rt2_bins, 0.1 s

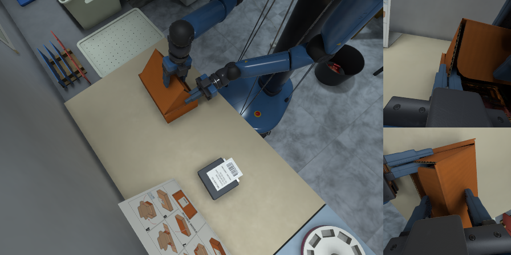R 580 4 915, 26 0 -97, 97 1 26, 64. L 568 76 861, 99 3 -12, 3 -100 3, 6. Base. Camera 703 442 1617, -12 -31 -94, -87 48 -5

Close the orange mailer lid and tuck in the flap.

0 128 128 128 128 129 128 89 128 128 128 128 128 128 184 128 128 128
